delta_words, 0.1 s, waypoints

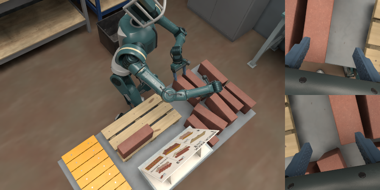R 442 1324 797, -26 91 33, 78 0 63, 78. L 325 1325 939, 25 90 -34, -78 -2 -62, 78. Base. Camera 1536, 3 86 50, 100 -4 0

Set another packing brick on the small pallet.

R left 1 near 1 tipaway 0 L left 1 near 1 tipaway 0 B506516533
